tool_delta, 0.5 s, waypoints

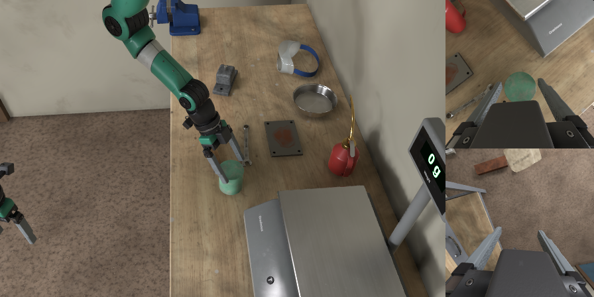R -495 868 488, 0 100 0, -97 0 26, 80. L 26 885 703, 41 88 -23, -50 0 -87, 80. Base. Camera 971, 0 75 66, 100 0 0

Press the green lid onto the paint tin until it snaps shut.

R500500500 L504500489500500501500 B499500500
